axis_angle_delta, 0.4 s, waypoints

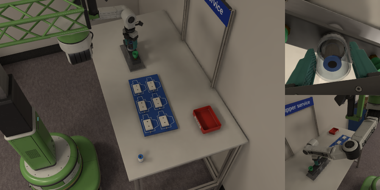R 653 400 112, 0 0 -100, 54 -84 0, 60. Base. Camera 395 -985 1348, 14 60 -79, 96 -27 -4

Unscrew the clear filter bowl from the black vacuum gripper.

position: 0.0 0.0 0.0; gripper: 4.1
base: 0.0 0.0 0.0
